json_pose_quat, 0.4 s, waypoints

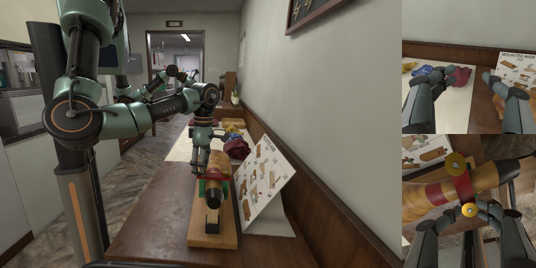R 338 -337 268, 0 0 -100, -61 -80 0, 27, tips 0 -22 145, 12 21 146, -12 23 147. L 547 220 458, 84 -19 -51, -26 -96 -6, 48, tips 0 33 145, 12 -32 147, -12 -32 147. Base. Camera 165 -854 556, 29 91 -30, 95 -30 1
{"right": {"position": [0.338, -0.337, 0.268], "rotation": [0.001, 0.948, -0.319, -0.001], "gripper": 0.027, "thumb": [0.000, -0.022, 0.145], "index": [0.012, 0.021, 0.146], "middle": [-0.012, 0.023, 0.147]}, "left": {"position": [0.547, 0.220, 0.458], "rotation": [0.036, 0.861, -0.128, 0.491], "gripper": 0.048, "thumb": [0.000, 0.033, 0.145], "index": [0.012, -0.032, 0.147], "middle": [-0.012, -0.032, 0.147]}, "base": [0.000, 0.000, 0.000]}

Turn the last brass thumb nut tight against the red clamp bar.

{"right": {"position": [0.339, -0.337, 0.268], "rotation": [0.000, 0.947, -0.320, -0.001], "gripper": 0.034, "thumb": [0.000, -0.027, 0.145], "index": [0.012, 0.025, 0.146], "middle": [-0.012, 0.026, 0.147]}, "left": {"gripper": 0.049, "index": [0.012, -0.032, 0.146]}}
